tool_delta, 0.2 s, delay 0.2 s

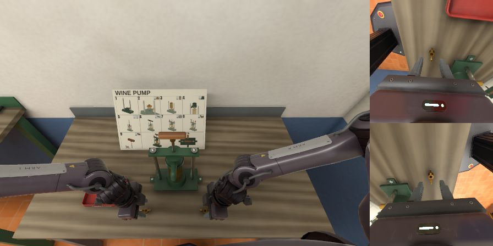R 83 722 185, -26 97 0, 0 0 -100, 42. L -157 722 186, 26 97 0, -1 0 100, 42. Base. Head -10 50. Camera 776, 0 77 64, 100 0 0

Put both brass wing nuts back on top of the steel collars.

R502499503 L501500503 B500500500
